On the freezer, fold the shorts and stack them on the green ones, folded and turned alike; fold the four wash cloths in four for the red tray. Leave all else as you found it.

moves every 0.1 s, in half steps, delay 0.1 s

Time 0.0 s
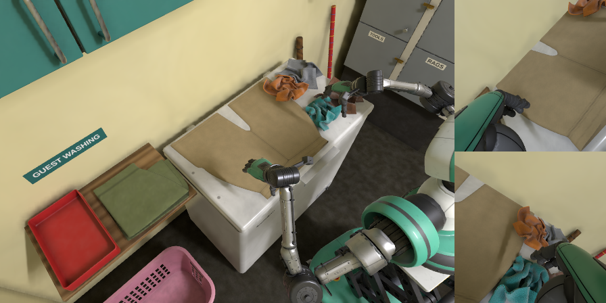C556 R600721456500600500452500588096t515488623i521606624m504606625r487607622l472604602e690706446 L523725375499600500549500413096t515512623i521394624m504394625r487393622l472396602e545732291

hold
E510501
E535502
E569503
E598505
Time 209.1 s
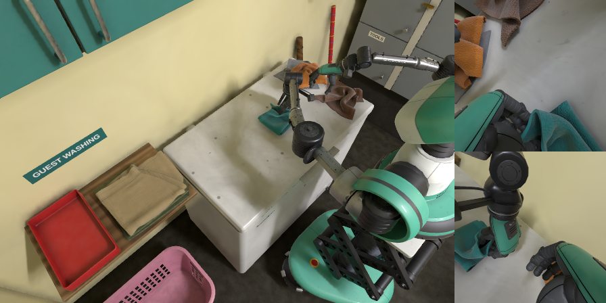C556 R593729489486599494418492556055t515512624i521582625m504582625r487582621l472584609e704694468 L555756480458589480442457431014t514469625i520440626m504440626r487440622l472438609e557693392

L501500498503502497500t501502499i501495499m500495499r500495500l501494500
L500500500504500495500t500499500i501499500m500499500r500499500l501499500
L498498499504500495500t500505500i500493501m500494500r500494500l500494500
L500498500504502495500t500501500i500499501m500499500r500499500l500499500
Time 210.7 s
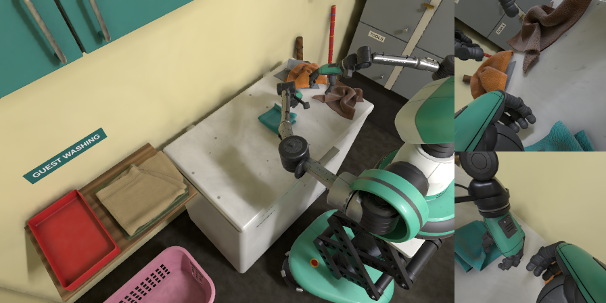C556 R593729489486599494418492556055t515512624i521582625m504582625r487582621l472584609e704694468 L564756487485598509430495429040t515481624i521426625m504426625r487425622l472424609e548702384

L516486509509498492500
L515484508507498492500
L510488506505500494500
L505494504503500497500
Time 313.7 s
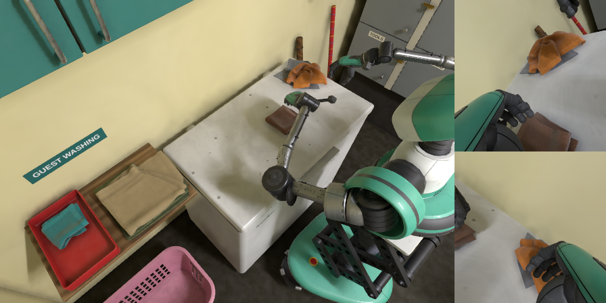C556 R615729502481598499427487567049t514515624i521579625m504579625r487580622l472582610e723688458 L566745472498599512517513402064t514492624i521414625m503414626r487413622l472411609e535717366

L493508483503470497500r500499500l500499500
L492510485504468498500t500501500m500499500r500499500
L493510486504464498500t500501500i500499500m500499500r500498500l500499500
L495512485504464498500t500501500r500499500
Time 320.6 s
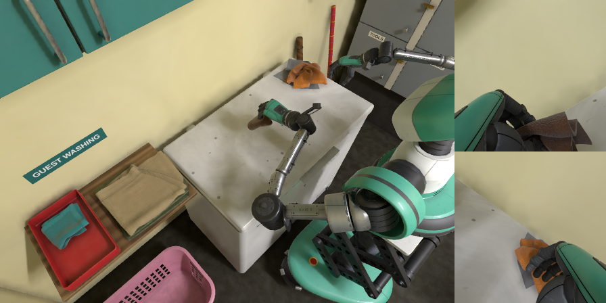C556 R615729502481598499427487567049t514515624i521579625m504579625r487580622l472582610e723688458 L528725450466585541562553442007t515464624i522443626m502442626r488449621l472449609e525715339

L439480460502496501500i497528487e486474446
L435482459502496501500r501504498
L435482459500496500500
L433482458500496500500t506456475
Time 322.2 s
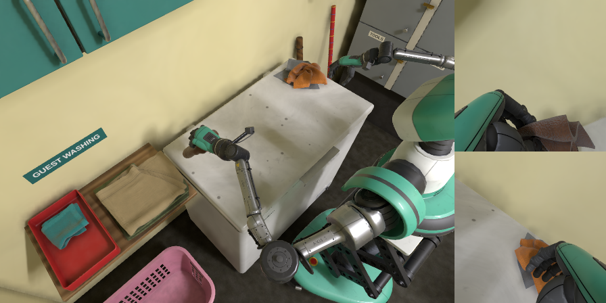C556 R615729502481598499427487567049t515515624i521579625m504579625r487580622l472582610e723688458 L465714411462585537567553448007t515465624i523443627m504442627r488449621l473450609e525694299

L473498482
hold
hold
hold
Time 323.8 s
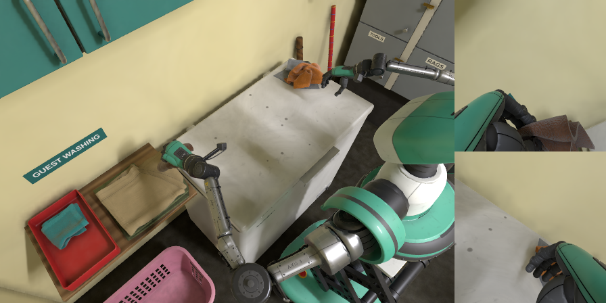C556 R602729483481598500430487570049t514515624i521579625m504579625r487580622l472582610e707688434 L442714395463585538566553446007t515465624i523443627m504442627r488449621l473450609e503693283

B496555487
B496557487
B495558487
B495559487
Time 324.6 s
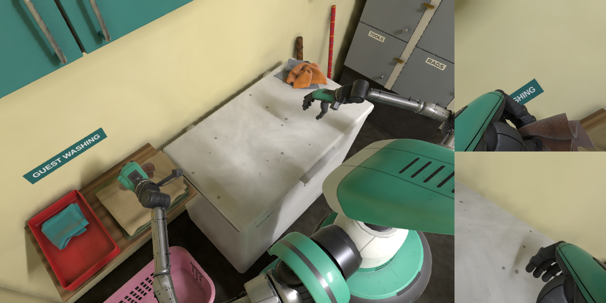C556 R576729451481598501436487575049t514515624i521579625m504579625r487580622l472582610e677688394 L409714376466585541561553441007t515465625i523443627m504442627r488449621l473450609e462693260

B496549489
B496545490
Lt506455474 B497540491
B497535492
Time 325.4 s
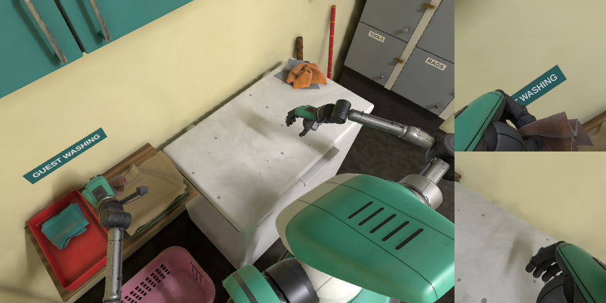C556 R559729433482598502439487578049t515515624i521579625m504579625r487580622l472582610e657688371 L389715366469585543558553438007t516465625i523443627m504442627r488450621l473450609e436693247

hold
hold
hold
hold
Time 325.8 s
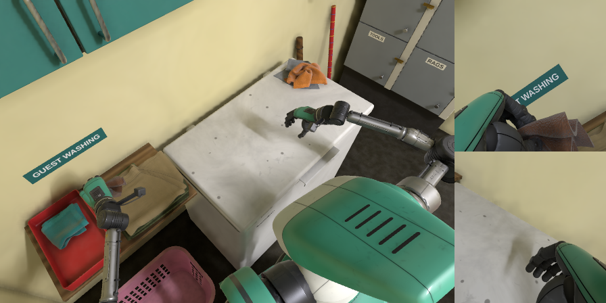C556 R559729432481598502439487578049t515515624i521579625m504579625r487580622l472582610e657688371 L389714366468585543558553438007t516465625i523443627m504442627r488450621l473450609e435693246

hold
hold
hold
hold
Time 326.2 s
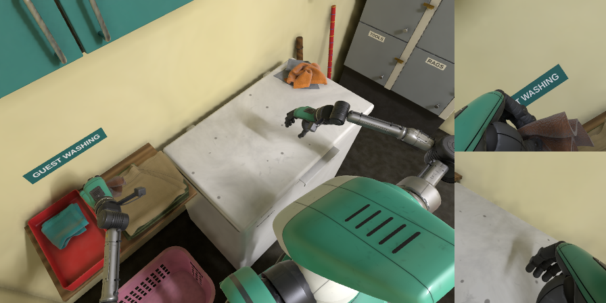C556 R558729432481598502439487578049t515515624i521579625m504579625r487580622l472582610e657688371 L388714366468585543558553438007t516465625i523443627m504442627r488450621l473450609e435693246

hold
hold
hold
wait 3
L471500490
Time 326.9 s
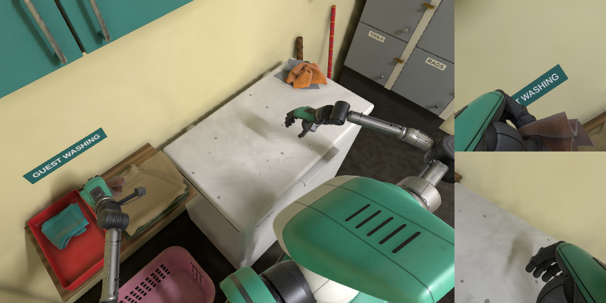C556 R558729432481598502439487578049t514515624i521579625m504579625r487580622l472582610e657688371 L388714366468585543558553438007t516465625i523443627m504442627r488450621l473450609e435693246

L441500481500498500500
L429500478500496500500
L431500482502496501500
L433500483
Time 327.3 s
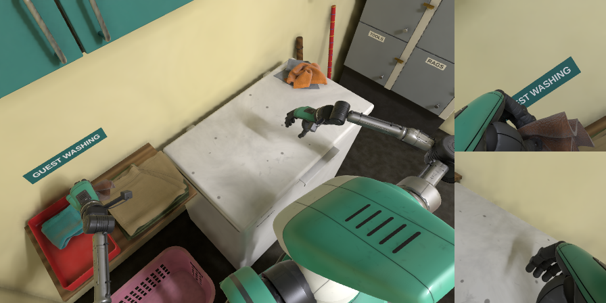C556 R558729432481598502439487578049t515515624i521579625m504579625r487580622l472582610e657688371 L375715362468585542559553439007t516465625i523443627m504442627r488450621l473450609e435693247

L435500484502498501500
L436502487502496501500
L437504488
L438504491499496502500
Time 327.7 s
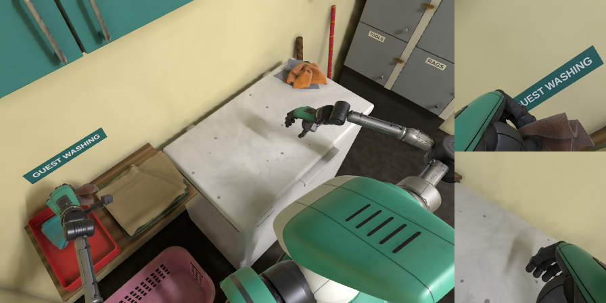C556 R558729432481598502439487578049t515515624i521579625m504579625r487580622l472582610e657688371 L363715359467584543560554441007t516465625i523443627m504442627r488450621l473450609e434694249

L440504492501496503500
L441506493501496503500
L441506493501496503500
L439512496502496501500
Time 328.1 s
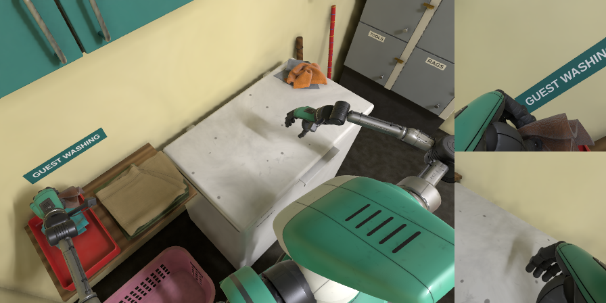C556 R558729432481598502439487578049t515515624i521579625m504579625r487580622l472582610e657688371 L348717357465584542561554442007t515465624i523443627m504442627r488450621l473450609e433696258

L434520500502496501500
L434528505501494503500
L436534506501494503500
L449538504501496503500
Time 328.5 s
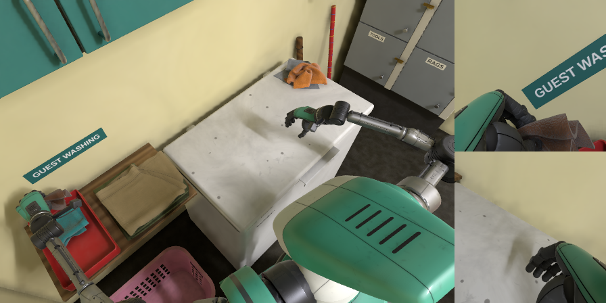C556 R558729432481598502439487578049t515515624i521579625m504579625r487580622l472582610e657688371 L334723358464583541563555444007t515465624i523443627m504442627r488449621l473450609e433699273

L465538504501496503500
L483536501
L496532500
L499530497
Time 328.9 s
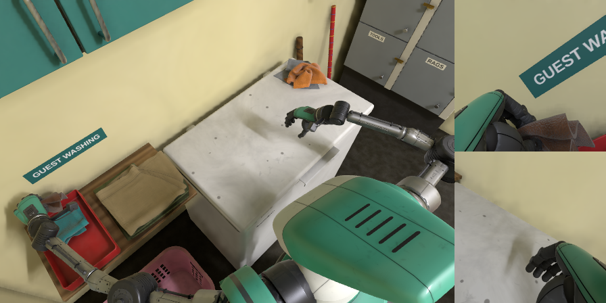C556 R558729432481598502439487578049t515515624i521579625m504579625r487580622l472582610e657688371 L330731358463583541563555445007t515465624i523443627m504442627r488449621l473450609e435701283

L500528496
L503528495498500499500
L504524493
L503514495
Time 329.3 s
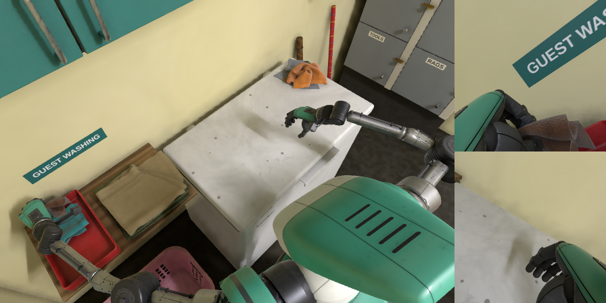C556 R558729432481598502439487578049t515515624i521579625m504579625r487580622l472582610e657688371 L330737357463584541563555445007t515465624i523443627m504442627r488449621l473450609e435703283

hold
hold
hold
hold
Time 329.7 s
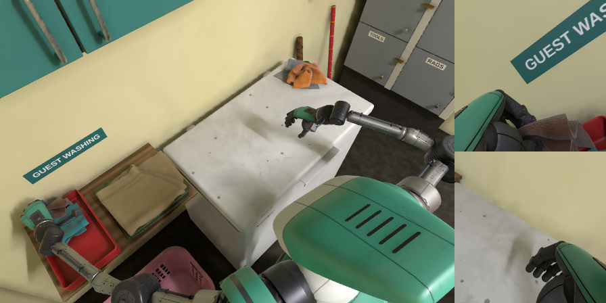C556 R558729432481598502439487578049t515515624i521579625m504579625r487580622l472582610e657688371 L331737357463584541563555445007t515465624i523443627m504442627r488449621l473450609e435704283

L500498500
L502498501
hold
hold
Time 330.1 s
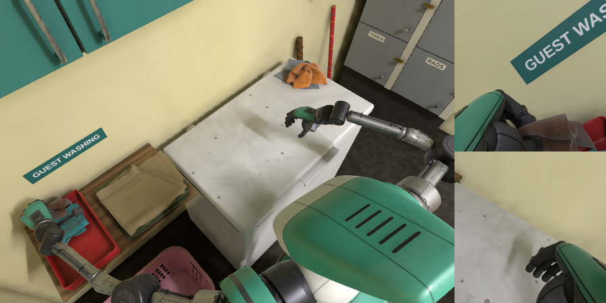C556 R558729432481598502439487578049t515515624i521579625m504579625r487580622l472582610e657688371 L331737357463584541563555445007t515465624i523443627m504442627r488449621l473450609e435704282

hold
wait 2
L504512493498500499500
L510528487498502496500
L512534484498504496500
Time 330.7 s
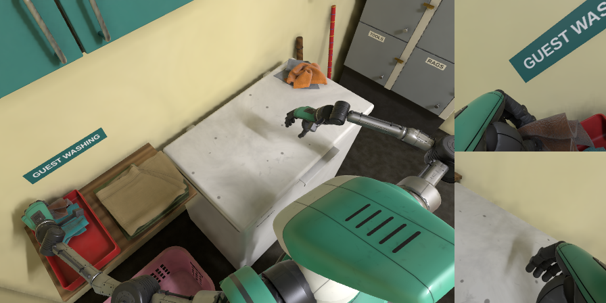C556 R558729432481598502439487578049t514515624i521579625m504579625r487580622l472582610e657688371 L332740356464584540563553444007t515465624i523443627m504442627r488449621l473450609e435705280

L512530484
L512528484499502497500
L512526484498504496500
L513522487497504498500
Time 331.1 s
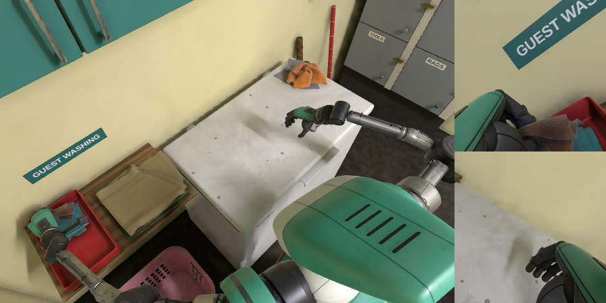C556 R558729432481598502439487578049t515515624i521579625m504579625r487580622l472582610e657688371 L334746352467586540563551442007t515465625i523443627m504442627r488449621l473450609e436708275

L514522485497504498500e498502476
L514520485
L512518484499504497500
L512518484498504496500
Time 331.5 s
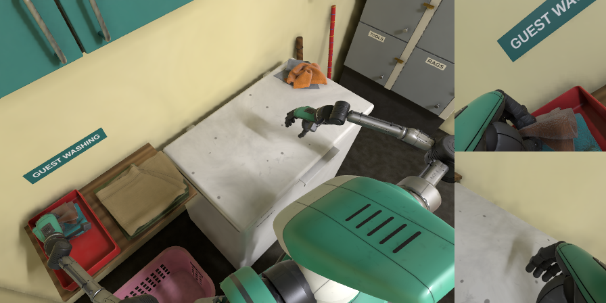C556 R558729432481598502439487578049t515515624i521579625m504579625r487580622l472582610e657688371 L337751349469587539562550439007t516465625i523443627m504442626r488450621l473450609e436709270

L513514487
L508508491498502499500
L503502495
hold
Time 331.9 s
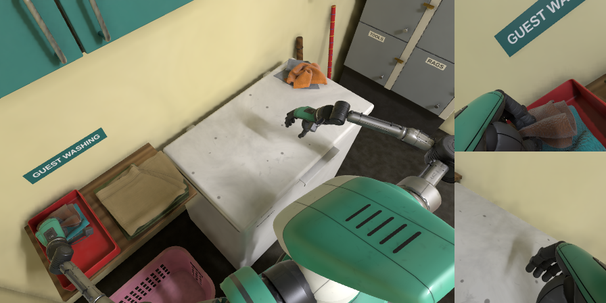C556 R558729432481598502439487578049t514515624i521579625m504579625r487580622l472582610e657688371 L339753347470587539561549438007t516465625i523443627m504442626r488450621l473450609e436710267

hold
Lt506456476i496528487r500503499
L500498500t504464483i497522490m501512494r500501499l499498500
Lt501485494i498506496m500503497r500493501l499493500
L500496500t500496499i499501498m500501498
L500496500498500499500t500504500i500495499m500495499r500489501l500489500
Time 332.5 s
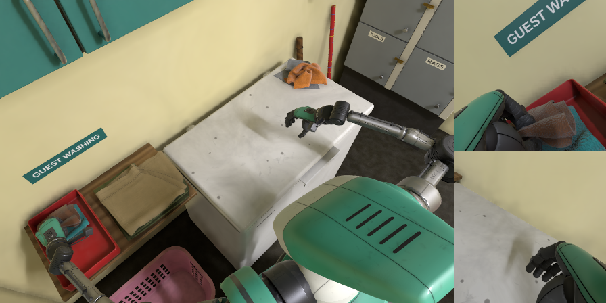C556 R558729432481598502439487578049t514515624i521579625m504579625r487580622l472582610e657688371 L339752347471587539561548438010t515466625i521441626m503441626r488444621l472445609e436710267

L500496500t500500499i500500499m501500499r500495500l500494500
L501496498t500504499i500495499m501495499r500493500l500492500
L501496498t500501499i500498499m500498499r500498500l500496500
L501496498498500499500t499507499i500492499m500492499r500493500l500492500
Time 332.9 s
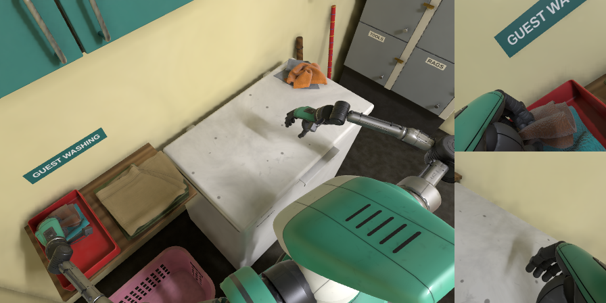C556 R558729432481598502439487578049t515515624i521579625m504579625r487580622l472582610e657688371 L339752347471588538561548437020t515471624i521436625m504436625r488436622l472436609e436709267

L501496498t499505500i500496500m500495500r500496500l500495500
L503496495499500497500t500509500i500493501m500493501r500492500l500491500
L509496489499500497500t500504501i500496501m500497501r500495500l500495500
L515496483498500499500t500507500i500492500m500493500r500491500l501491500
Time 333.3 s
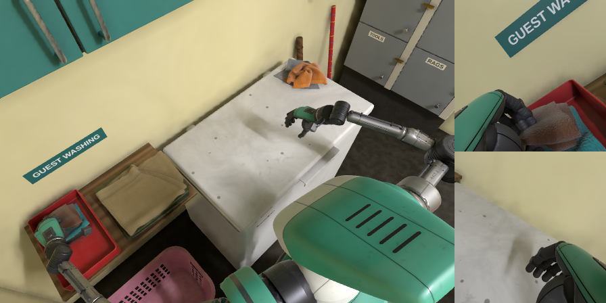C556 R558729432481598502439487578049t515515624i521579625m504579625r487580622l472582610e657688371 L340751346472588537562546437033t515478624i521430625m504429625r488430622l472428609e435708266

L517496475497500498500t500501500i500498500m500498500r500497500l501497500
L520496475t500506500i500494500m500493500r500494500l500493500
L522494476498500496500i500495500r500495500
L523486481496502495500
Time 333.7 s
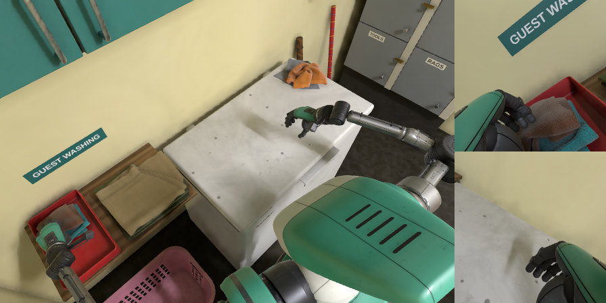C556 R558729432481598502439487578049t515515624i521579625m504579625r487580622l472582610e657688371 L344750341473590535563544436047t515484624i521422626m504422625r488422622l472419609e435704255

L524476484494502494500
L524464487494504491500
L526452488493504489500
L527440490491504488500
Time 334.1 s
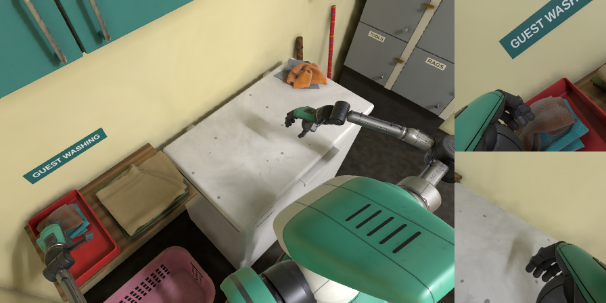C556 R558729432481598502439487578049t514515624i521579625m504579625r487580622l472582610e657688371 L350743338479593532564537433050t515485624i521420625m504421625r488420622l472418609e435698249

L527440490490506489500
L518460494492504493500
hold
hold
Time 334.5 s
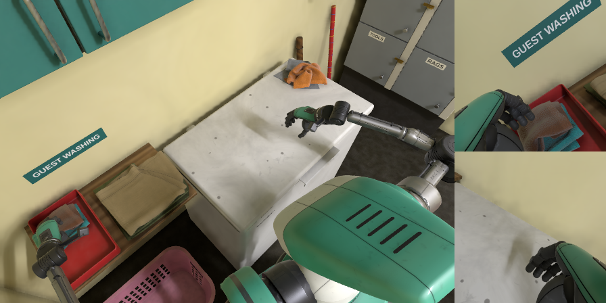C556 R559729432481598502439487578049t515515624i521579625m504579625r487580622l472582610e657688371 L354735336485595527564530430050t515485624i521420625m504421625r488420622l472418609e435695246

hold
L500498500
hold
hold
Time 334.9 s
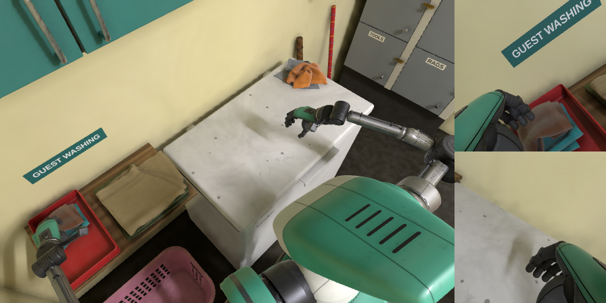C556 R558729432481598502439487578049t515515624i521579625m504579625r487580622l472582610e657688371 L354735336485595527564530430050t515485624i521420625m504421625r488420622l472418609e435695246

L500498500
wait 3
Lt501501500i500499500m500501500
Lt500507501i498492501m500509497r500506498l501501500
Lt500516501i496483501m501526480r500523488l503517498
Lt500522499i495481499m502532462r502539465l506537483
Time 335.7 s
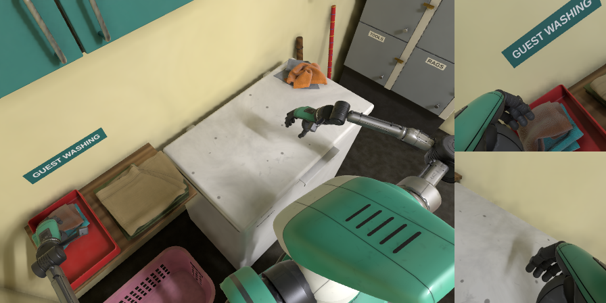C556 R558729432481598502439487578049t514515624i521579625m504579625r487580622l472582610e657688371 L354735336485595527564530430054t515489625i520415626m504427623r488424620l473419609e435695247

Lt500520498i496483497m502524458r502530456l506540461
Lm501510471r502514460l503523458
Lm500501488l500506470
Lm500500495l500499487
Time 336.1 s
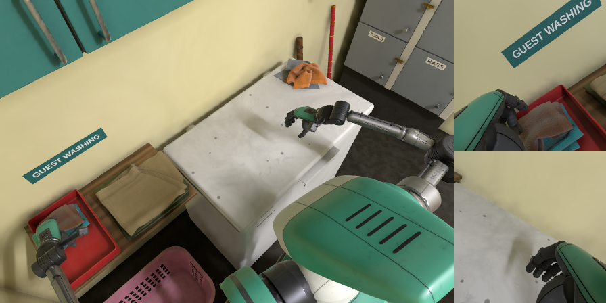C556 R558729432481598502439487578049t515515624i521579625m504579625r487580622l472582610e657688371 L354735336485595527564530430071t515511623i515395624m506456579r490459575l479462573e435695247

hold
L497502501502500501500t500498501i500503501r500500499
L492508505504500505500
L490512505504500505500t501496501i500504501l500500499
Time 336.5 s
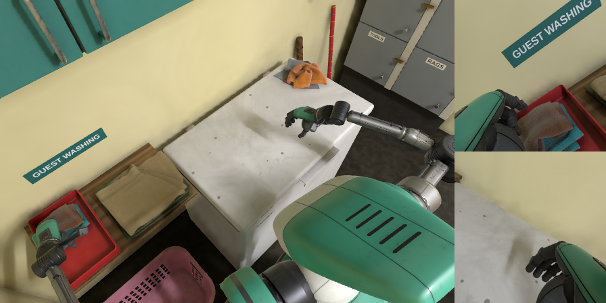C556 R558729432481598502439487578049t515515624i521579625m504579625r487580622l472582610e657688371 L353735337484595528564531430071t515512623i515396624m506456575r490460567l479461560e435695247

L488514504504500505500t501494502i500505502r500500499
L488514504505498508500t500482503i500516503m500500498r500500498l500499498
L488514504505498508500t500496500i500503500m500500499r500500499l501500500
L488514504503500507500t500493501i500509501m500500499l501500499
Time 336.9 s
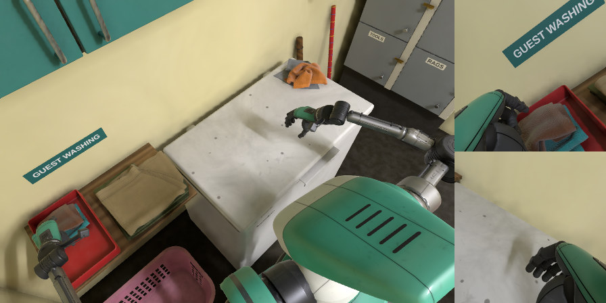C556 R558729432481598502439487578049t515515624i521579625m504579625r487580622l472582610e657688371 L351738338481593531563536431058t515503626i515403626m506456574r490460566l478461559e435697248

L487514506504500505500t500507498i500495498m500500501r500500501l500500501
L489514507504498505500t500500499i500500499
L490514505506498506500t500501499
L491514504504498505500t500497500i500504500
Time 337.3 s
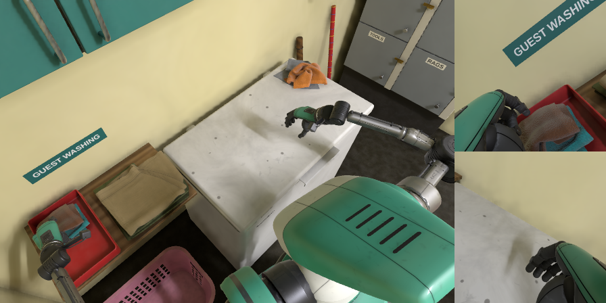C556 R558729432481598502439487578049t514515624i521579625m504579625r487580622l472582610e657688371 L348741339476591534562541433055t515501625i515406625m506456574r490460566l478461560e435700250

L490516505504498505500t500496500
L491514506504498505500i500505500
L491514506504500505500t500497500
L491514506506500506500t500497500i500504500
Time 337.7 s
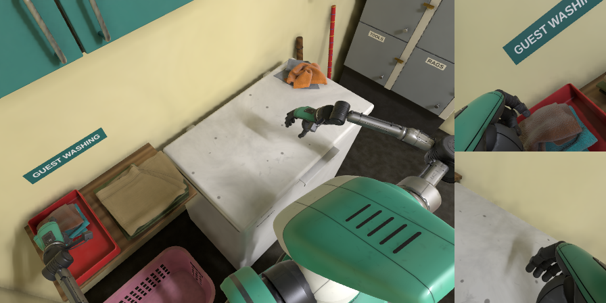C556 R558729432481598502439487578049t515515624i521579625m504579625r487580622l472582610e657688371 L345744341473589536561545435048t515497625i515411626m506456574r490460566l478461560e435702252

L491516506506498506500t500497500
L491516506506498506500t500497500i500504500
L491518506504498505500t500497500
L491518506504498505500t500497500i500503500
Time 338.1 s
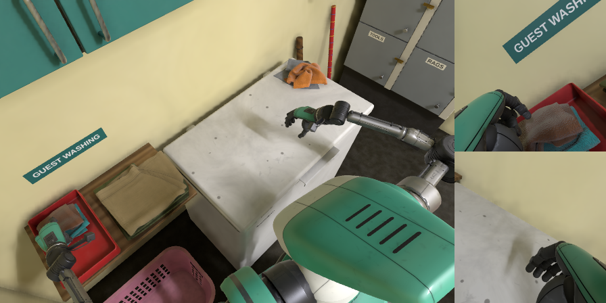C556 R558729432481598502439487578049t515515624i521579625m504579625r487580622l472582610e657688371 L343748342469586540559550437043t515494625i515415626m506456574r490460566l478461560e436706255

L491518506504498505500
L492516505504498505500t500497500i500503500
L492514505
L493510508502500501500t500497500i500505500
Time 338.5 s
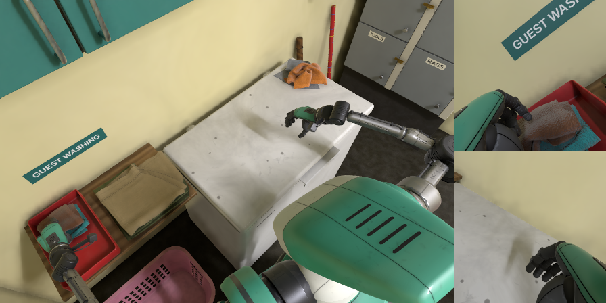C556 R558729432481598502439487578049t514515624i521579625m504579625r487580622l472582610e657688371 L342752344466584542559554439039t515491625i515418626m506456574r490460566l478461560e437710258

L493506508502500501500t500497500
L494506506t500492500i500505500
L494506506t500490499i500510499m500500499r500500499l501500499
L493504508t501479496i502521495m500500497r500500497l501500497
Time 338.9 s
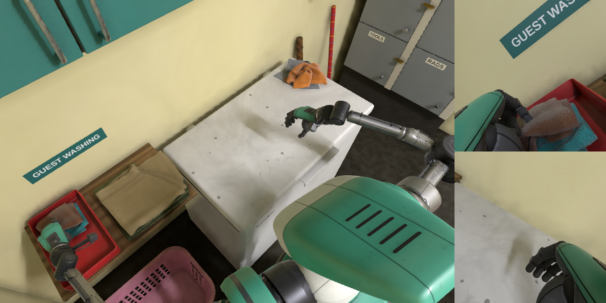C556 R558729432481598502439487578049t515515624i521579625m504579625r487580622l472582610e657688371 L340753345465584542558554440031t515486625i515424626m506456574r490460566l478461560e437713262

L495504509t500499500i500503500m500500501r500500501l501500500
L496504507t499499501i499499501m500500501r500500501l500500501
L497502505t500497500i500501500l500500501
L495504504t502476494i503523493m500500497r500500498l500500498
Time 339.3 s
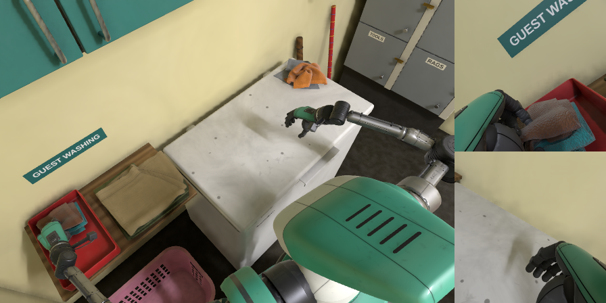C556 R558729432481598502439487578049t514515624i521579625m504579625r487580622l472582610e657688371 L339754346465584542558555440020t515479624i516431625m506457574r490460566l479461559e437713265

Lt504461484i506537483r500500497
L498504503t505462482i506535481m500500497r500500497l501500497
L498504503i506531483m500500497r500500497
L498504503t504468484i506531483m500500497r500500497l501499498
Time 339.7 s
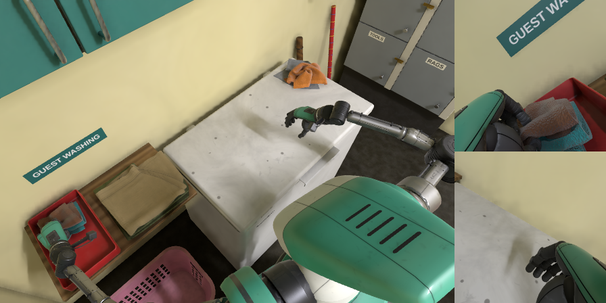C556 R558729432481598502439487578049t515515624i521579625m504579625r487580622l472582610e657688371 L338755347465584542558555440000t516465621i517442622m506456571r490460563l479461557e438714268

L498502503t504467484i506533482m500500497r500500497l500500498
L498504503t504466483i507534481m500500497r500500497l500500498
L498506503t504465482i507535480m500500497l500500498
Lt505464481i508536479m500500497r500499497l500499498
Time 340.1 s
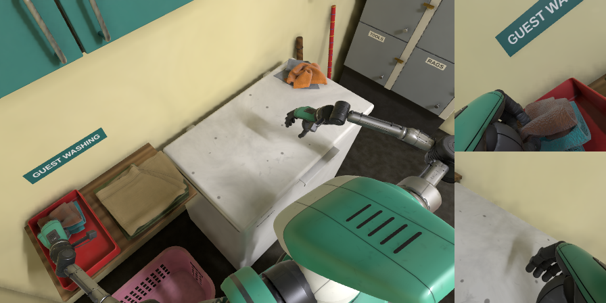C556 R559729432481598502439487578049t515515624i521579625m504579625r487580622l472582610e657688371 L338755348465584542558555440000t516464622i516442624m506456567r490460559l479460554e438715269

L497504501i508537478m500500497l500499498
L497504501m500499498
Lr499499499l500499499
Lt505464480m500499499
